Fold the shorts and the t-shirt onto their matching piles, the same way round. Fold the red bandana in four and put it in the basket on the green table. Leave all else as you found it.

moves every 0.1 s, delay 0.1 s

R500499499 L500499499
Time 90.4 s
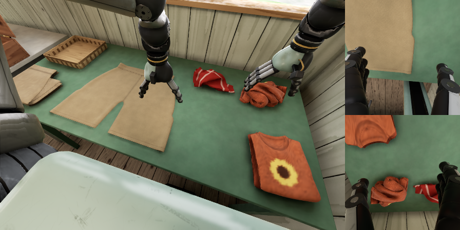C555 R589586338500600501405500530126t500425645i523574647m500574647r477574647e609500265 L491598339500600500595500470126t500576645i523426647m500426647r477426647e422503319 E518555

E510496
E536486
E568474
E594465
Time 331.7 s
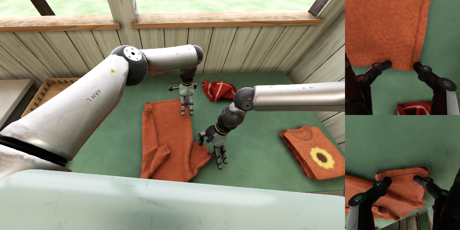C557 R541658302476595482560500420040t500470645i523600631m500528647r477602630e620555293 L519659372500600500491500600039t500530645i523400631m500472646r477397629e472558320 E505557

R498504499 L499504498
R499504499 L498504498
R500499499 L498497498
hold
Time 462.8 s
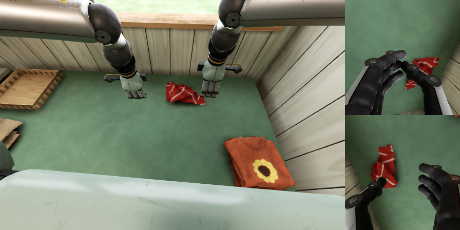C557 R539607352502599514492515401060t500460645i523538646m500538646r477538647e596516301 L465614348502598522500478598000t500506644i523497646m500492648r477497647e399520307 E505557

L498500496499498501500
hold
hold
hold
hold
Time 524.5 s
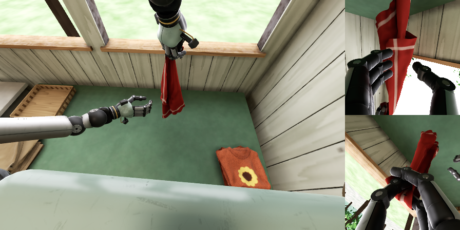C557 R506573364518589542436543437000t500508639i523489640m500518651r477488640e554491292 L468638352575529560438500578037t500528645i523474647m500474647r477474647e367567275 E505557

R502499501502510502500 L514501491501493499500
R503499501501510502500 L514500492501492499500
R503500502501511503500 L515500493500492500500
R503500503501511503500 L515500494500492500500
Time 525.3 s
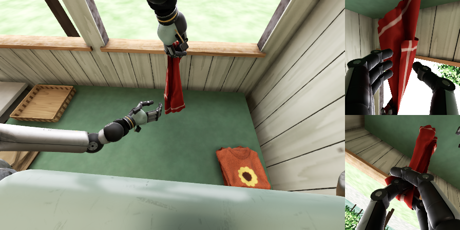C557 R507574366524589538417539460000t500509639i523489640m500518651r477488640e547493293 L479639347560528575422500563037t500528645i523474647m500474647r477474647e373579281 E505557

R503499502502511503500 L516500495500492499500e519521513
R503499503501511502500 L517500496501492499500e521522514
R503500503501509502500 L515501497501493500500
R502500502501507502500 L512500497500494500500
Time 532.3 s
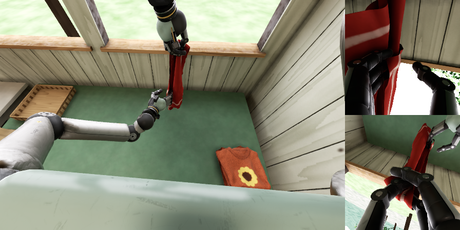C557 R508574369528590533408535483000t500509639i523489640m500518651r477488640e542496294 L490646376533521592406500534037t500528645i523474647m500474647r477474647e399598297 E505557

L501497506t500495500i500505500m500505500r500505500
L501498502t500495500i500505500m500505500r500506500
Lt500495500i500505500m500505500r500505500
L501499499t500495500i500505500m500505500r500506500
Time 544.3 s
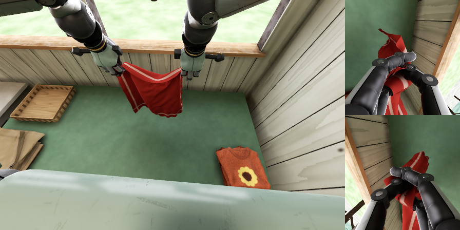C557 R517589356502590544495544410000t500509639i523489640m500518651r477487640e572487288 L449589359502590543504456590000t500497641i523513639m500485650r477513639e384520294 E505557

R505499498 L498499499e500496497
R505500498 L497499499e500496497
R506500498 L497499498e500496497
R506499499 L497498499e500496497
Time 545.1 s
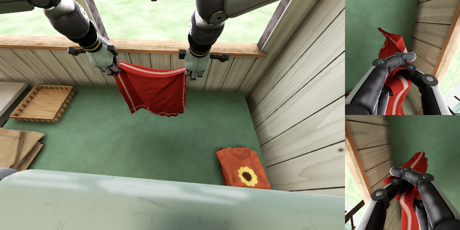C557 R521589356502590544496544410000t500508639i523489640m500518651r477487640e575487287 L445589359502590543504457590000t500497641i523513639m500485650r477513639e382516289 E505557

R506499498 L497499499e500496497
R506499498 L497499499e500497498
R505500498 L497498499
R505500499 L496499498
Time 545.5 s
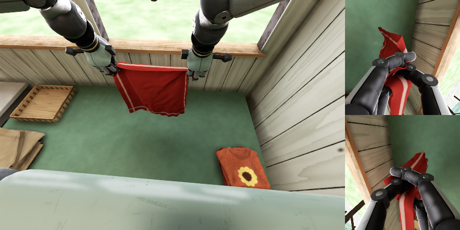C557 R523589356502590544495544410000t500509639i523489640m500518651r477487640e576487287 L443589359502590544504456590000t500497641i523513639m500485650r477513639e382514288 E505557

R501499499 L501499499
hold
hold
hold
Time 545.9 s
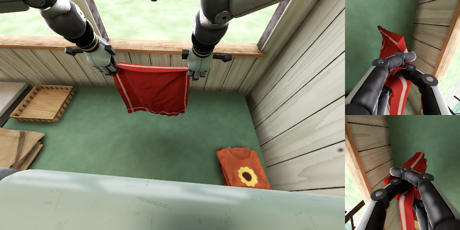C557 R523589356502590544496544410000t500508639i523489640m500518651r477487640e577487287 L443589360502590544504456590000t500497641i523513639m500485650r477513640e382515287 E505557

hold
L501499498
hold
hold
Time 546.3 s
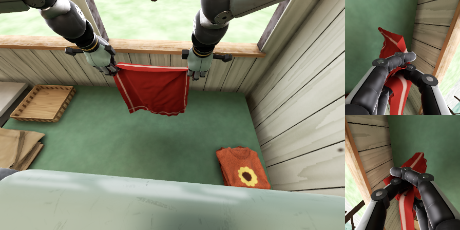C557 R523589356502590544495544410000t500508639i523489640m500518651r477487640e577487287 L443589359502590544504456590000t500497641i523513639m500485650r477513640e381515287 E505557

hold
hold
hold
hold
hold
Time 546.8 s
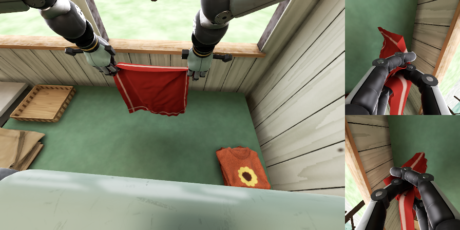C557 R523589356502590544495544410000t500509639i523489640m500518651r477487640e577487287 L443590359502590544504456590000t500497641i523513639m500485650r477513640e381515287 E505557

hold
hold
hold
hold
R501501494500501500500 L501500497500501501500
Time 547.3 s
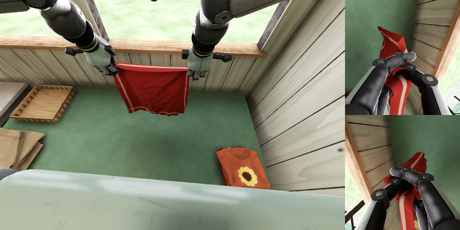C557 R523589356502590544495544410000t500508639i523489640m500518651r477487640e577487287 L443590359502590544504456590000t500497641i523513639m500485650r477513640e381515287 E505557

R500502489499502500500 L501501496500503501500
R500503484499504500500 L501503496499504500500
R499504480499505501500 L501504495499505500500
R498506476499506501500 L501505494499507501500
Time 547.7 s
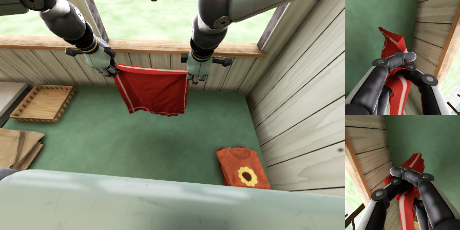C557 R523591351504590543491543410000t500509639i523489640m500518651r477487640e576487286 L443591359503590543508457590000t500497641i523513639m500485650r477513640e381515287 E505557

R499506474498507500500 L502506493498507501500
R499506473498508500500 L502506493498507500500
R498506474498508501500e491497499 L502505494499507500500
R498507474498507501500 L502506494499508501500
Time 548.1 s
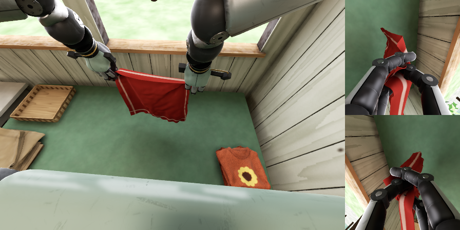C557 R522594340507591540481541411000t500509639i523489640m500518651r477487640e574486286 L443594356507591540518460590000t500497641i523513639m500485650r477513640e379518286 E505557

R498506473498507500500 L502506493498508501500
R498507473498507500500 L503506493498507501500
R497507474498507501500 L503505494499507501500
R497507475498507501500 L503506493499507500500
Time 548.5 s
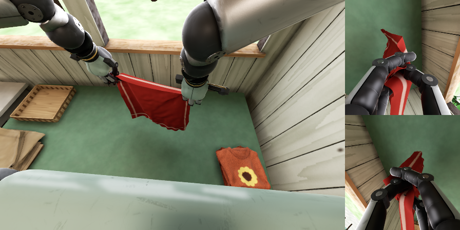C557 R521597329511592537472538412000t500508639i523489640m500518651r477487640e571485286 L444597354510593537529462588000t500497641i523513639m500485650r477513640e378519286 E505557

R496506474498508500500 L504506493498508500500
R496506474498508500500e486499500 L504506493498508501500
R495506474499507501500 L504505493499507501500
R495506474499507501500 L504506492499507501500
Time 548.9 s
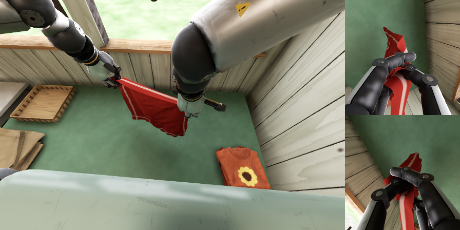C557 R519600320514593533462536414000t500509639i523489640m500518651r477487640e566485286 L445600352513593533538464585000t500497641i523513639m500485650r477513640e377521285 E505557

R496507473498507501500 L505506492498507500500
R494507470498507501500 L505506491498507500500
R493506468498508501500 L505505491499508501500
R492506469498508500500e482500499 L505505490499508501500e501498500
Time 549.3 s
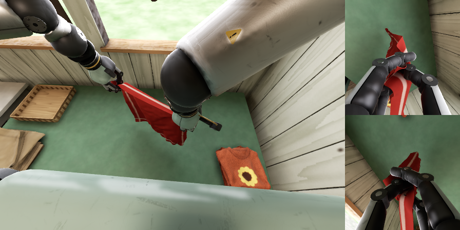C557 R515604306516594529452533419000t500509639i523489640m500518651r477487640e560485287 L447603348516594529548467581000t500497641i523513639m500485650r477513640e376523285 E505557

R493506470498508500500 L505505490498508501500
R494506475498507501500 L506506492498507501500
R496508481498507501500 L507507494498507501500
R501510491498505501500 L509510498499505500500
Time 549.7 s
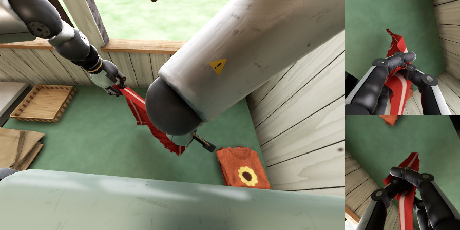C557 R512606295518595525443531424000t500508639i523489640m500518651r477487640e554486287 L449606345518595525558470576000t500497641i523513639m500485650r477513640e377522286 E505557

R504512500499503501500 L510512503500503500500
R509514508 L512515509
R513517513 L513517514500501500500
R516518516 L514518516t500482488
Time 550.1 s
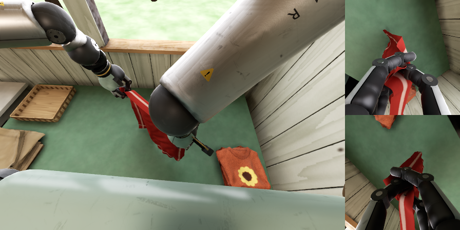C557 R514612296519596523439529426000t500509639i523489640m500518651r477487640e552489290 L453612348519595523561470573000t500497641i523513639m500485650r477513640e380523291 E505557

R516517516e505511511 L514518516500500500500
R515517515 L514518515
R514516513 L514516514
R513516513 L514515513
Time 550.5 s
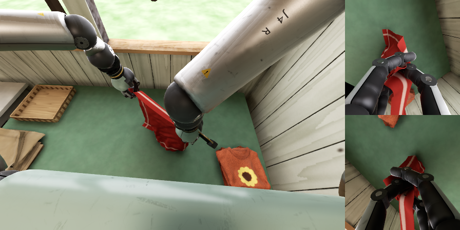C557 R520621304519596522439529426000t500509639i523489640m500518651r477487640e554494295 L459621355519596522562471573000t500497642i523513639m500485651r477513640e386525299 E505557

R514517513 L514516514t500482487m500530487
R514517514 L514516515
R514517514 L514516515
R514517514 L514516514
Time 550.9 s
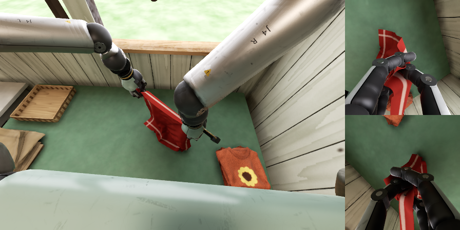C557 R525627310519596523439529426000t500508639i523489640m500518651r477487640e558500300 L464627361519596523561471573000t500496642i523513639m500484651r477513640e393528306 E505557

R514517514 L514516514e520507515
R513516513e513518510 L514516514
R513516513e519523513 L514516513
R513517513e523527514 L513516513
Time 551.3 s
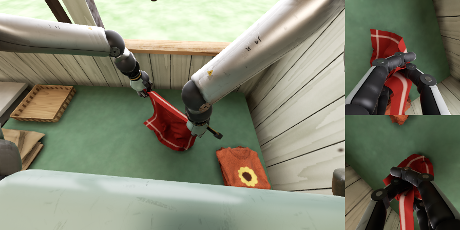C557 R531635316519596523439530426000t500509639i523489640m500518651r477487640e562507304 L469635367519596523562471573000t500497642i523513639m500485651r477513640e401532312 E505557

R513518513e524529513 L513517514
R513518513e523529510 L513518513
R513517513e523529508 L513517513
R512517513e523530507 L512517513
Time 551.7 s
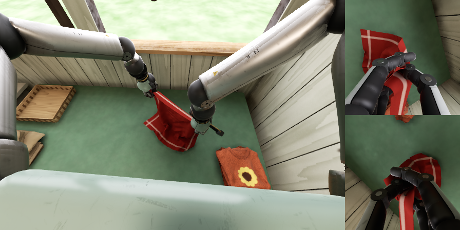C557 R537644323519596522439529426000t500509639i523489640m500518651r477487640e572519310 L475644374518596523562471573000t500495642i523513639m500484651r477513640e409537317 E505557

R512517513e522529505 L513517513
R512517512e521528503 L512517513
R511517512e522527501 L512517512
R510515511e520526500 L511515511
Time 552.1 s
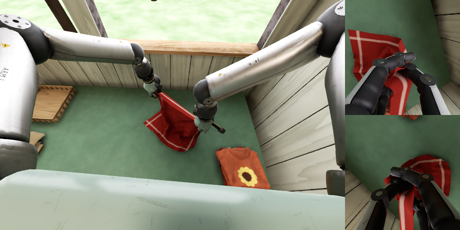C557 R542652329519596522439529426000t500508639i523489640m500518651r477487640e581531312 L480652381518596523562471573000t500497642i523513639m500484651r477513640e417542321 E505557

R509512509e517523499 L509513509
R506508506e511514499 L506509506
R504506503 L503506503
R501502501 L501502501
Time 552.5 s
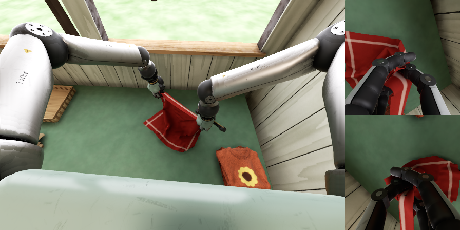C557 R545657333519596523439529426000t500509639i523489640m500518651r477487640e587540311 L483657385518596523562471573000t500496642i523513639m500484651r477513640e423547323 E505557

hold
hold
hold
hold
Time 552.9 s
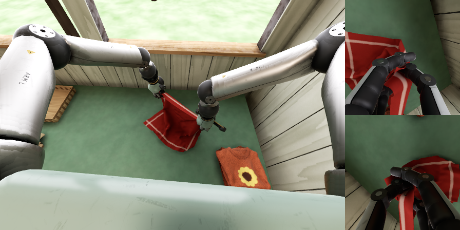C557 R546657334519595523439530426000t500510638i523489640m500518651r477487640e588541312 L484658385518596523562471573000t500497642i523513639m500484651r477513640e425548324 E505557

hold
hold
R499500500 L500498499
hold
R500499499
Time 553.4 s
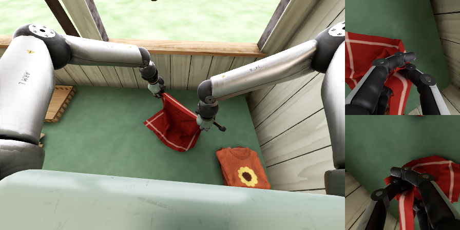C557 R545657334519595523439530426000t500508639i523489640m500518651r477487640e588541312 L484658385518596523562470573000t500496642i523513639m500484651r477513640e424548324 E505557

L500499499
hold
hold
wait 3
R501499501 L500499502500500499500
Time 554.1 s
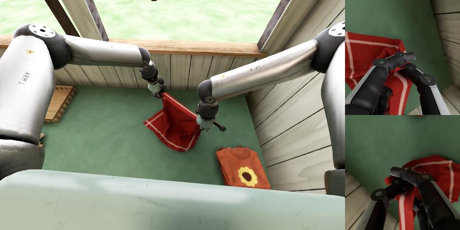C557 R545657334519595523439530426000t500510638i523489640m500518651r477487640e588541312 L484658385518596523562470573000t500496642i523513639m500484651r477513640e424548323 E505557

R502499505501500500500 L501499505
R502498509 L502498508501500499500
R503498511502500499500 L504497511502500499500
R504498513502500498500 L504497514502500498500
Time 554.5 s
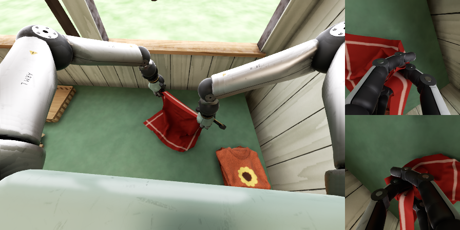C557 R546657337519595523439530426000t500508639i523489640m500518651r477487640e588541312 L484658388520595523561469573000t500496642i523513639m500484651r477513640e425549324 E505557

R504497515502500498500 L504497515502500498500
R504497515502501499500 L504497515502500498500
R504497515502500499500e502505500 L504497515502500498500
R505498515502500498500e504511500 L504498515502499498500
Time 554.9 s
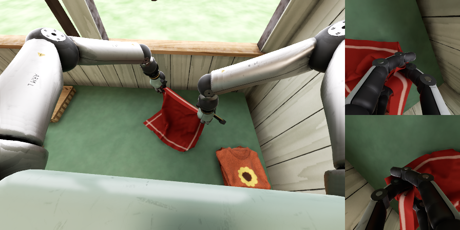C557 R548656344522594526440534428000t500509639i523489640m500518651r477487640e587540312 L486657396523594526560465572000t500497642i523513639m500484651r477513640e429550324 E505557

R505498515503500498500 L505497515502499498500
R505498515503500498500 L504497515503500499500
R503497515 L503497515503500499500
R503497513502500499500 L503497513502500498500
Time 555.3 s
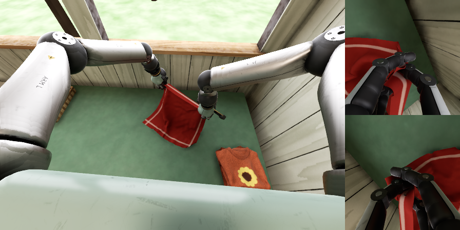C557 R550656351524592529441538429000t500510638i523489640m500518651r477487640e587543312 L488656403524592529559462571000t500496642i523513639m500484651r477513640e432553325 E505557

R503497511502500499500 L503497510
R502498508502500499500 L503498507501500499500
R502498505 L502498505
R501499501
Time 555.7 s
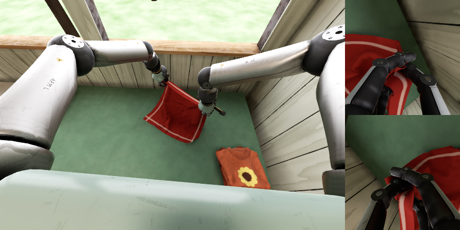C557 R551655356525592531441540430000t500508639i523489640m500518651r477487640e587543312 L489656407526592531558460571000t500497642i523513639m500484651r477513640e436555325 E505557

hold
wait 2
R500499499
hold
R500500499 L498500498
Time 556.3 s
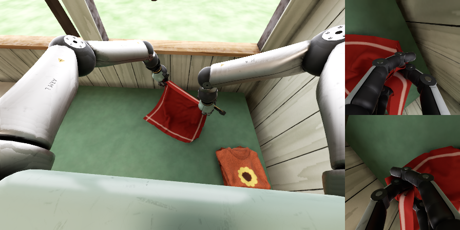C557 R551655357526591531441540430000t500509639i523489640m500518651r477487640e587543312 L490656408526591531558460571000t500496642i523513639m500484651r477513640e437555325 E505557

R499501500500499500500 L496501497501499500500
R499503501500498500500 L494503495501498500500
R498506502500497500500 L492505494500497499500
R498508502500496500500 L490507492500496499500
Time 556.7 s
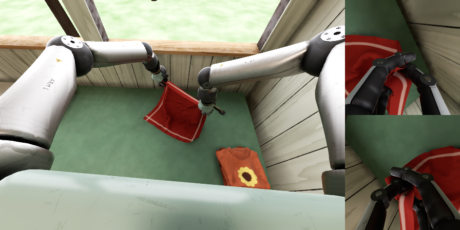C557 R551656357525592532442540429000t500509639i523489640m500518651r477487640e586544312 L488657407525591532557459571000t500497642i523513639m500484651r477513640e435555325 E505557

R497508502500496500500 L489508491500496500500
R496509501501496500500e500513501 L489509491500495500500
R496509500501495500500e502516501 L490509491500495500500
R496510498500496500500e500513501 L490509490501496500500
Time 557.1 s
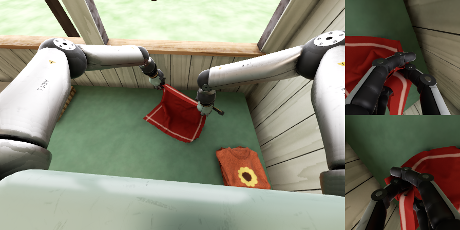C557 R550660359523591533447541426000t500509639i523489640m500518651r477487640e586547312 L484661404524591533552459575000t500496642i523513639m500484651r477513640e430556324 E505557

R495509497501498499500e496512502 L490509489
R494508496502499499500e493510502 L491509489501499499500
R494511493e493510502 L491511487501500499500
R493510491501500499500 L492509488502500499500
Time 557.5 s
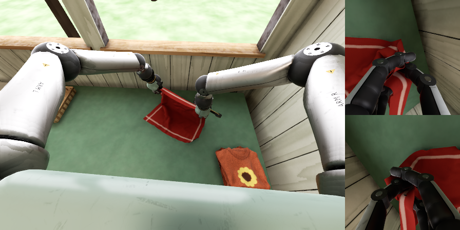C557 R548665358523591535450542424000t500509639i523489640m500518652r477487640e585552313 L479666400523591535549458576000t500497642i523513639m500484651r477513640e424558323 E505557

R493509489502500499500 L493508488
R493510486 L493510487501500499500
R493509485502500499500 L493510487502500499500
R493509484 L493510486
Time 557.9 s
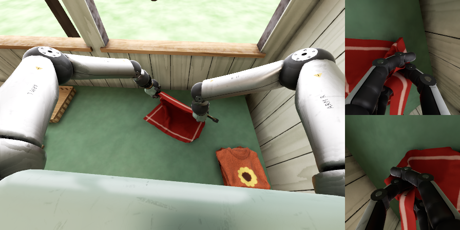C557 R545670354524590537451544425000t500509639i523489640m500518651r477487640e582556314 L476670396524590537549456575000t500496642i523513639m500484651r477513640e419560321 E505557

R492510483501500499500 L493510487501500499500e489510495
R492511484501500499500 L494510488502500498500e487514494
R493510485502500499500 L493510488e487513493
R493510485 L493509487501500499500e491509495
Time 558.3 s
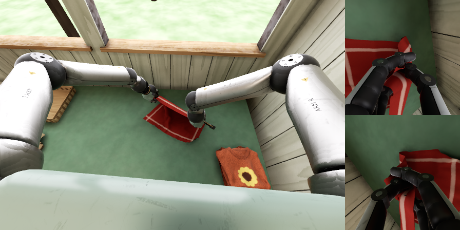C557 R541674347525589538451546426000t500509639i523489640m500518651r477487640e578560314 L473674390525588539548453574000t500497642i523513639m500484651r477513640e412563319 E505557

R493511485501500499500 L494510488502500499500
R494510488501500499500 L494511488
R493510488501500499500 L494511488
R494511488 L493511488501500499500
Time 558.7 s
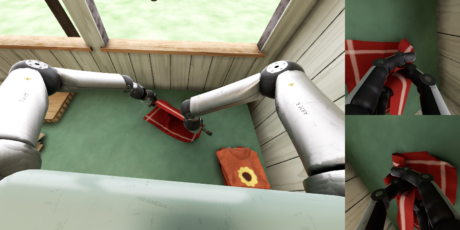C557 R538679342527588540452548426000t500509639i523489640m500518652r477487640e573565314 L470679386526587541547451573000t500496642i523513639m500484651r477513640e408566317 E505557

R494512488502500500500 L493511489
R494511489 L494510489501500499500
R494511488501500499500e487510499 L495510489502500499500
R495511489501500499500e487509499 L494511488
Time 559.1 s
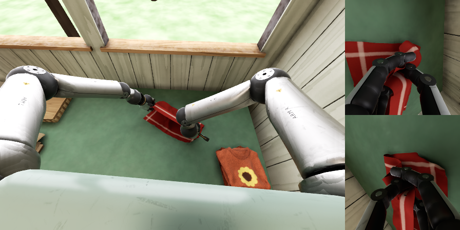C557 R535684337527587542452550428000t500509638i523489640m500518651r477487640e569571314 L467684381527587542547450573000t500496642i523513639m500484651r477513640e405569314 E505557

R494511489 L493512489
R495511489501500499500 L494511490501500499500
R496510490 L495510491
R496507492501500500500 L497506493e496509495
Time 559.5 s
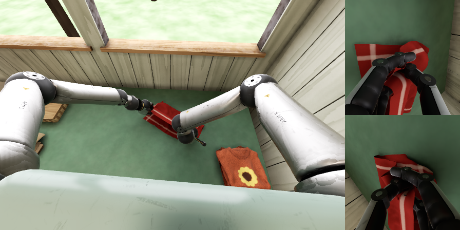C557 R532689333529586543453551428000t500509639i523489640m500518651r477487640e564575313 L464690377528586543546448572000t500496642i523513639m500484651r477513640e402572312 E505557

R498505495 L498504494501500500500e495509494
R499503496 L499502496e498509496
Le500504498
hold
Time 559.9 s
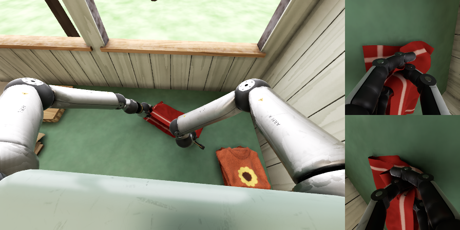C557 R531692331529585543453552429000t500509639i523489640m500518652r477487640e562578312 L463692374528585544546448571000t500496642i523513639m500484651r477513640e400576310 E505557

L501499499
hold
hold
R500499498 L500499498
